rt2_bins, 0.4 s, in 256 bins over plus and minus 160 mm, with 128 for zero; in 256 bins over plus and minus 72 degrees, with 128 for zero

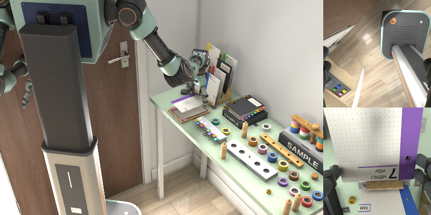R 418 -462 72, 1 0 -100, 75 66 1, 100, tips 0 -59 146, 12 58 147, -12 58 147. L 140 242 139, -1 1 -100, -2 -100 -1, 126, tips 0 75 145, 12 -74 147, -12 -74 147. Base. Camera -1242 -590 1206, 80 15 -58, 17 -98 -2

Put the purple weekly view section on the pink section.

0 132 127 123 128 129 127 83 128 128 128 128 128 128 128 128 128 128 128 128 128 128 128 0 128 128 128 128 128 128 128 128 128 128 128 128
